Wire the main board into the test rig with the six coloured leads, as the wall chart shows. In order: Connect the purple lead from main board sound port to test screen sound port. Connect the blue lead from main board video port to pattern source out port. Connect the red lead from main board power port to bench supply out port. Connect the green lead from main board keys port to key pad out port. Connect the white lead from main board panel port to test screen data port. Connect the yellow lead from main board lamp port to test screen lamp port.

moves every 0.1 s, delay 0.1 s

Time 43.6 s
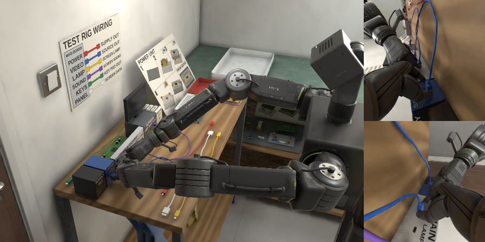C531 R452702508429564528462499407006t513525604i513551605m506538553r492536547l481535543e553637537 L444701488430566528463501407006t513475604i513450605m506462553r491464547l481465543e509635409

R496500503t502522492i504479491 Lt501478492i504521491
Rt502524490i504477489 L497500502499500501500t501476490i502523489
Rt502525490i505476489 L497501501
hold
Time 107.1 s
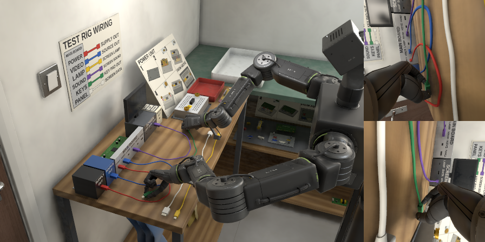C531 R509709577481564574402493481012t512522605i513557605m506536562r491534555l482533550e590641589 L473709473436564458560507420003t511473603i513451604m506464559r492466553l482467548e529650406

Rt503501500 Lt503506502i499492502
Lt503506502i500497501m500500501
Lt504505501
Lt504505501i500501500
Rt502503500i500498500 Lt503498500i500505499
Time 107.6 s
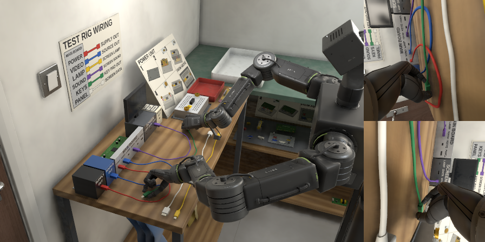C531 R509709577481564574402493481012t512522604i513557605m506536562r491534555l482533550e590641589 L473709474436564458560507420011t511477605i513443606m505464562r492466555l482467550e529649406

R500501500t501505500i500495500 L501501499t502495500i500507500
R499501500 Lt502494500
Rt501505500i500495500 L501501499t502494500i501505500
Rt501505500i500495500 Lt502494500i501507500
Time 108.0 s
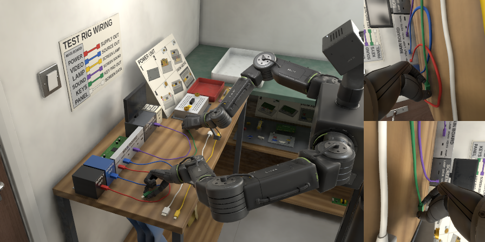C531 R509709577481564574402493481007t511525605i513553605m506536562r491534555l482533550e590641589 L473709474436564458560507420005t510474605i513449606m505464562r492466555l482467550e529650406

Rt502505500i501495500 L501500499t503497500i501506500
Lt503494498i501507497
Rt502506498i501495498 Lt503489496i502511495m500500498r500500498l500500498
Rt502510496i501491496m500500498r500500498l500500498 Lt503486495i502514494m500500497l501500498
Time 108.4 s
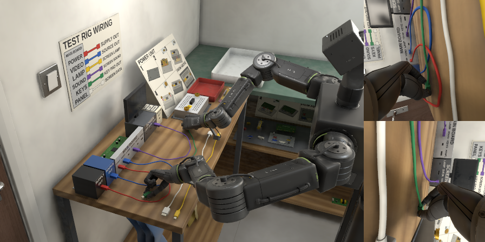C531 R509709577481564574402493481003t511527605i513550606m506536562r491534555l482533550e590641589 L473709473436564458560507420003t511473605i513451606m505464562r492466555l482467550e529650406

R501496500t503514495i502487495m500500497 L501496500i502513495r500500497
R501490500500499500500t502509497i501492497r500500497 L501490500500502500500t503486496m500500497l501500498
R500479500500497500500t502505499i501495499m500500497l501500498 L501480502500504500500t502488497i502512496m500500497r500500498
R500470501500494500500m500500497r500500498 L501470506500507500500t502492498i502508497r500500498l500500498
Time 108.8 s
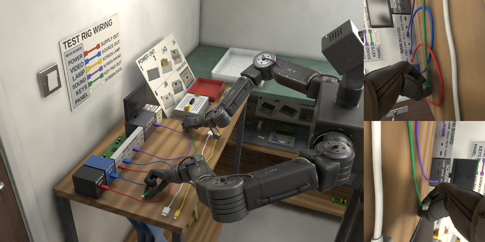C531 R509707577481564574402493481002t512528604i513549605m506537559r492534553l482533548e591640590 L473707474435564459558507419002t511472605i513451606m505463558r492467552l483467547e529648405

R496465502501487500500r500500498l500500498 L501465518500512500500t502493498i501507498m500500497r500500498l500500498
R492465503501482499500m500500498 L501465532499518500500r500499498
R488469505501477499500e518479510 L500468544499522500500l500499499e496482514
R486474506500475499500t501507498i501493498r500501499l500501499 L499473550499525500500t501492498e494483517
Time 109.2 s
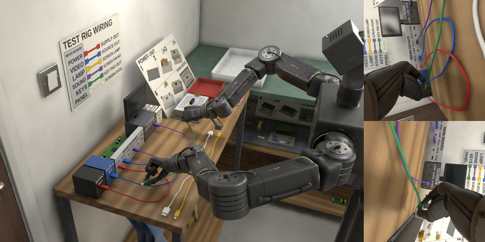C531 R506697577470564571407494465003t512528604i514549606m506537556r492534551l482533546e596634593 L473697482430564469545506411002t511472605i513451606m505463556r492466550l482467545e529643405

R485479507500474500500t501509497i501492497m500501499 L499478552499526500500t501491498i502509497r500499499e493485522
R485482507500474500500t501510497i501491497m500501498r500501498l500501499e515493508 L499482553500526500500t501490497i502510496m500499499l500499499e493486525
R485485506501474500500t501511497i501490496l500501498e511497506 L499485554500526500500t502488497i502512496m500499498r500499498
R485489506501474499500t501512496i502488495m500500498r500501498e507496503 L499489553500526500500t502487496l500499499
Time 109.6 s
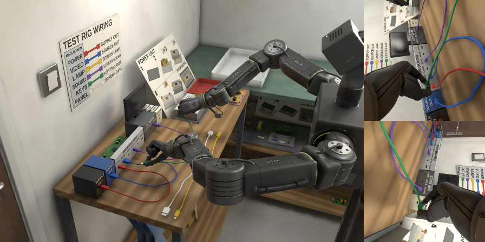C531 R500691579452564560420495441003t512528604i513549605m506538554r492535549l482534544e601630596 L472691499424564488519505402002t511472605i514452606m505462555r492465549l482465544e527638412

R485493506501474500500e500495499 L499492553499526500500t503486495i502513495m500500498
R485496506500474500500t501513496r500501499 L499497551499527500500t502486495r499499499l500500499
R485500506500474500500r500501499 L499501551499527500500
R485504506500474499500 L499505549500526500500
